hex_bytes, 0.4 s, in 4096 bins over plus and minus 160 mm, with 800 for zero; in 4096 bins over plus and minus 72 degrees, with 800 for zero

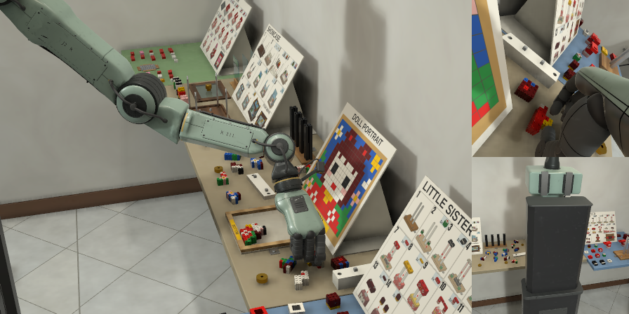R 124 927 1397, 0 100 -2, 30 -2 -95, 11, tips 23 34 129, 23 77 130, 8 52 89, -13 48 80. Base. Camera 940, -2 43 90, 100 5 0

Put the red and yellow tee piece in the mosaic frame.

7F980580F800800800EBC8008157FF8077EC7FF80080C802800810807800800800
